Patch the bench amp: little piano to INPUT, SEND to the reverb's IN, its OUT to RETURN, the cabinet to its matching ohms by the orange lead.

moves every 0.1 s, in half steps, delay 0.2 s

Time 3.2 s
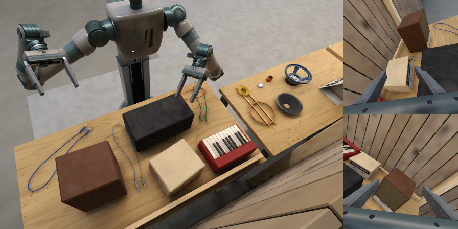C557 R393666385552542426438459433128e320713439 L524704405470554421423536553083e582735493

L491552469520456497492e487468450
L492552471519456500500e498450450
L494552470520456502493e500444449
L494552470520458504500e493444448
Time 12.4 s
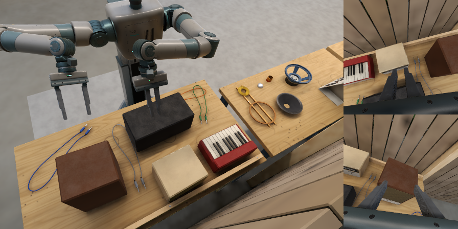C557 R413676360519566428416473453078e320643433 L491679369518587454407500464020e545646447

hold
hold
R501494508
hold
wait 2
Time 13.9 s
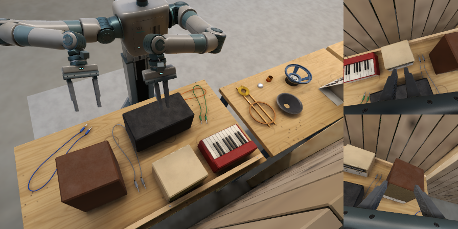C557 R426676375519566428416473453078e335642451 L505679383518587454407500464020e562646465

B478561500
B479558500
B481552500
B483544500
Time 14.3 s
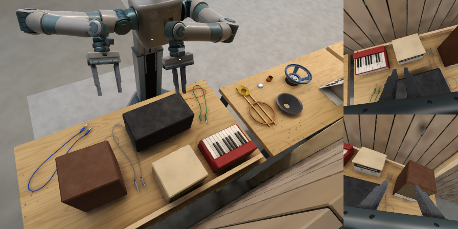C557 R445676395519566428416473453078e354643471 L523679404518587454407500464020e579646485

B487534500
B492523500
B496511500
B499507500
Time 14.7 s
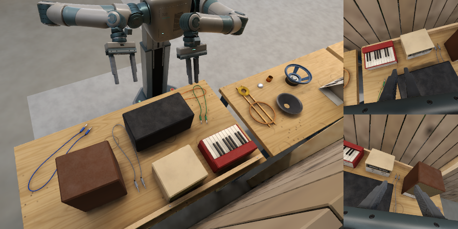C557 R458675410519566427416472453078e364643483 L536679418518587454407500464020e590646497

B500513500
B499526500
B498539500
B498550500
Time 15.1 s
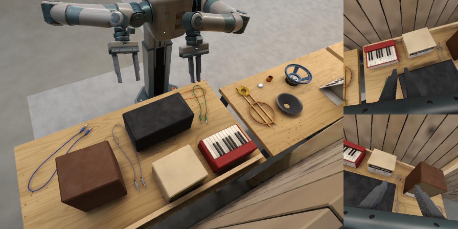C557 R459677410519567428416474453078e370643486 L538680419519587454407501464020e595646500

B498558500
B498563500
B498566500
B498566500
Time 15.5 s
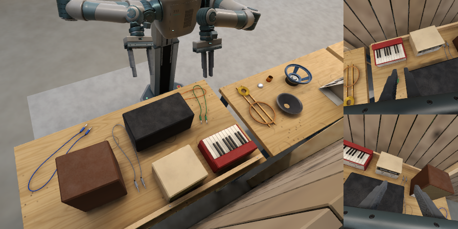C557 R481675424519566427416472453078e390642497 L560679432518587454407500464020e616646512

B498564500
B498561501
B498556501
B498548500
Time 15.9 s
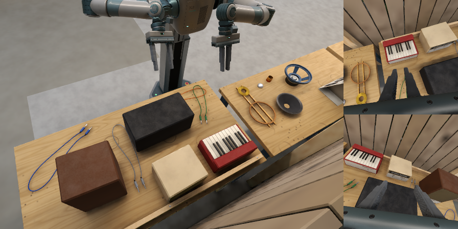C557 R507676438519566428416473453078e414643511 L585679446518587454407500464020e639646525

B499538500
B499527500
B499514500
hold
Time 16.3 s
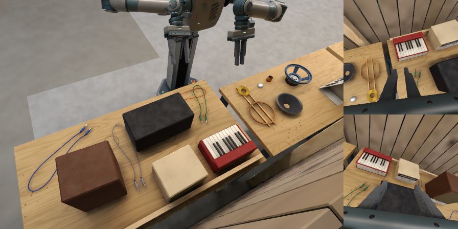C557 R522675446519566427416472453078e429643519 L600679455518587454407500464020e654646533

hold
L496498501500500500500
hold
R509494508500500500500
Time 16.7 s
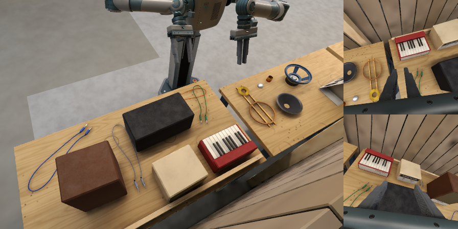C557 R522676446519566428416473453078e429643520 L600679455518587454407500464020e655646534

hold
hold
hold
hold
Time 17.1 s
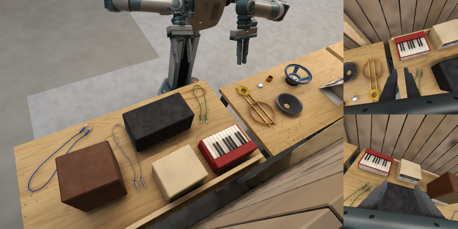C557 R523676447519566428416473453078e430642520 L602679456518587454407500464020e656646534

hold
hold
hold
R501500504 L502500506
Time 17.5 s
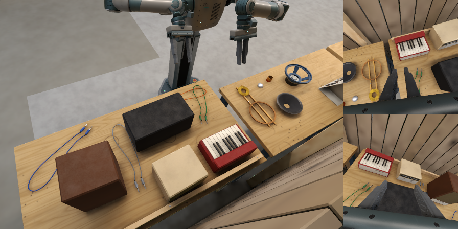C557 R522676447519566428416473453078e429643520 L601679455518587454407500464020e655646534

R501508504e499512498 L499508504e495512498
R499518503e501522497 L499518503e495522498
R501530504e502534499 L499532503e495536498
R501542504e502544499 L501542502e496546499
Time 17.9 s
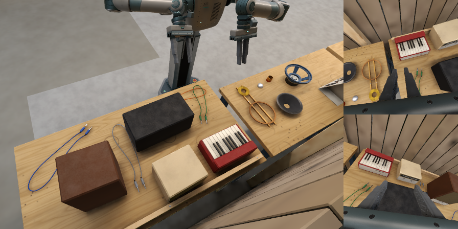C557 R523677447519566428416473453078e429644520 L601680455518587454407500464020e655647534

R501552504e502554499 L503554503e497556499
R501560504e499560498 L503562503e499562498
R501560504e499560496 L501562504e499562496
R501554504e501554497 L499552504e497556497
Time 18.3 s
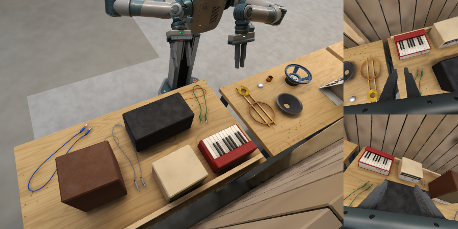C557 R523685447519566428416473453078e429653520 L601688455518587454407500464020e655656534

R501552504e501552497 L499550504e497554497
R501548504e502550499 L501548504e497552499
R501548504e502552499 L501550504e497554499
R501548504e502554499 L501550504e496554499
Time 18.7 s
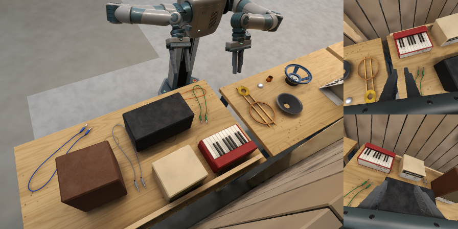C557 R523695447519566428416473453078e429663520 L601699455518587454407500464020e655666534

R501554504e499558498 L501554504e497558497
R501552504e499554498 L501552504e497556497
R501548502e499550498 L501548504e497552497
R501544504e502546499 L501544504e496548499
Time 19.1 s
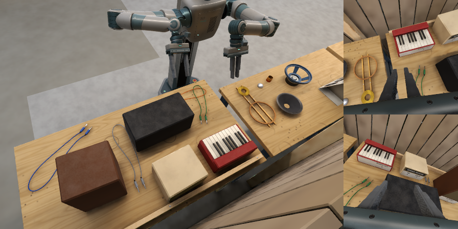C557 R523705447519566428416473453078e429672520 L601708455518587454407500464020e656675534

R501544504e502548499 L501544504e496550499
R499548504e500552500 L501550504e496554499
R499548503e500554500 L501550504e495554498
R501550502e499554498 L501550504e495554498
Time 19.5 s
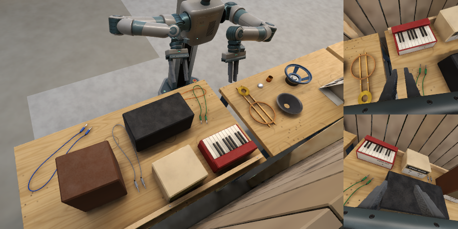C557 R523713447519566428416473453078e429681520 L601717455518587454407500464020e656684534

R501550504e501552497 L501550504e497554497
R501548504e501550497 L501546504e497550497
R501544504e502546499 L501544504e496548499
R501542504e502546499 L501542504e496548499
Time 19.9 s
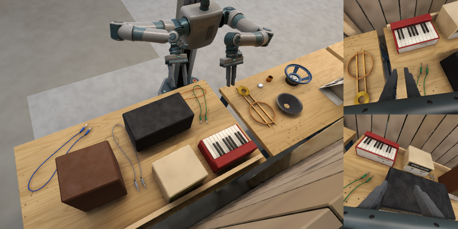C557 R523723447519566428416473453078e429690520 L601726455518587454407500464020e656693534

R501536504e503544501 L501538502e494546500
R501526504e502536499 L501528502e493536498
R501514502e502522499 Le493522498
L501504504
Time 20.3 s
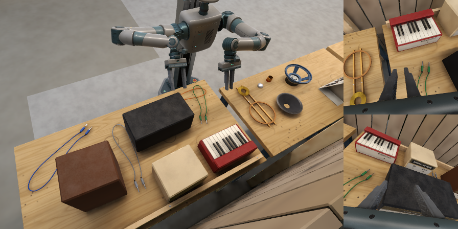C557 R523730447519567428416473453078e429698520 L601734455518587454407500464020e655701534

hold
hold
hold
R501500504500502500494 L499502503
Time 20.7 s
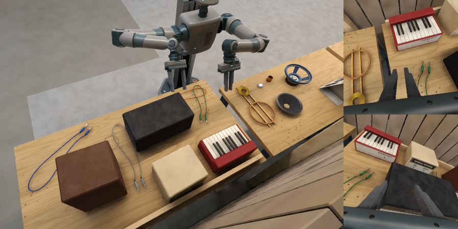C557 R523731447519566428416473453078e429698520 L601735455518587454407500464020e655702534

R505504502504506499500 L489518499500504500500
R509508501508512497489 L477538495497508499503
R516514499513518495500 L463562491496512499500
R520520497517524494490 L454580488496516499500
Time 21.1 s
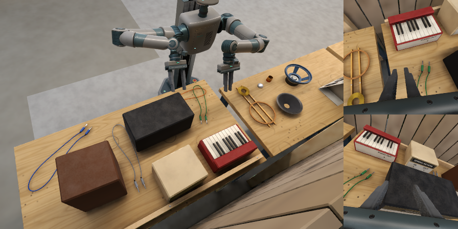C557 R523732447517568429414475455061e431696519 L599738455517587453406500466023e655703533

R522524497520530491500 L445590487496518499500
R522526497521532488489 L442596484496520499503
R521524495520532485500 L440596485494520500500
R520524497518530485491 L442596484494520500500
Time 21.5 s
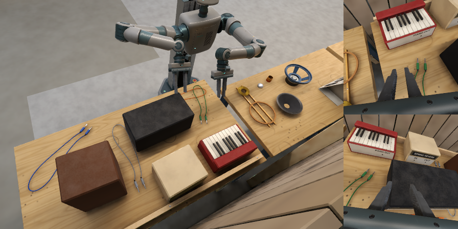C557 R527737445509575435407483468040e440683516 L590753452513585450403500475026e652713531

R520522497516530484500 L442592486494518500500
R518520498514528485496 L447586487496518499500
R516516499510522486500 L456572490496514499500
R513512500507516489500 L468554492496512499503
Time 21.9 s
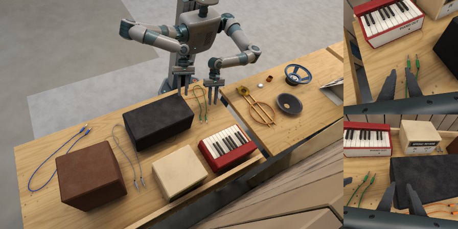C557 R530741444505581441401495484027e447677512 L580770449508584446401500486026e648723528

L480532496
R503500503501504497500
hold
hold
